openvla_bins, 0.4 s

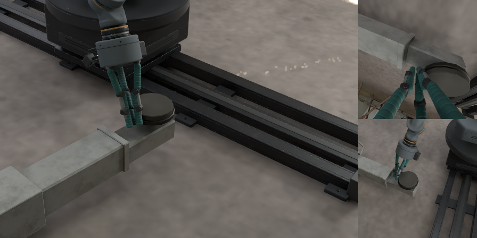R -108 5 1411, 19 97 16, -27 -11 96, 12. Camera 971, 5 -82 -57

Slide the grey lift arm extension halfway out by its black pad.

119 126 114 128 128 128 24
